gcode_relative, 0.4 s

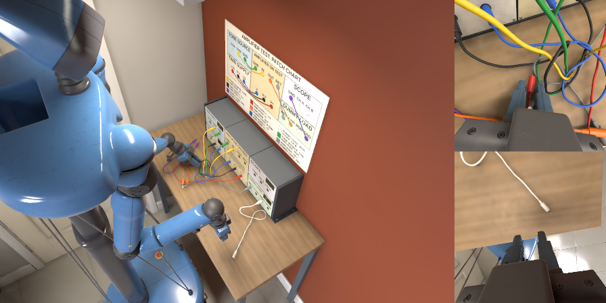R 313 -260 152, 14 0 -99, 0 -100 0, 26. L 446 220 28, 52 -35 -78, -56 -83 0, 17. Base. Camera 21 -781 1318, 35 57 -74, 85 -52 0

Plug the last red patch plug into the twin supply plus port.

T2 G91 G1 X6.5 Y-5.2 Z-7.6 A-0.5 B-0.6 C0.0 S17.6
